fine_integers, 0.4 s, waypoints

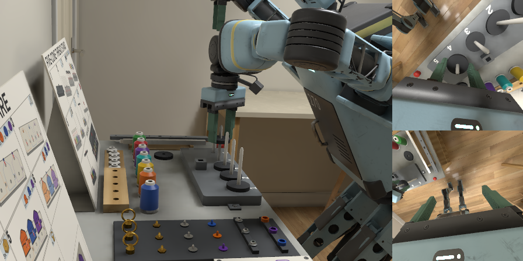R 406 -148 336, 0 0 -100, 0 -100 0, 110. L 418 188 85, -1 0 -100, 75 66 0, 48. Base. Camera 573 1288 383, -8 -96 -25, -100 7 7
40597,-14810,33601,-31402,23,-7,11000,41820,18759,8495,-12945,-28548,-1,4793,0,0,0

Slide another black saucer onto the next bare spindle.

40598,-14811,33601,-31402,21,-2,11000,41814,18751,4405,-12959,-28566,2,3787,6,-14,0
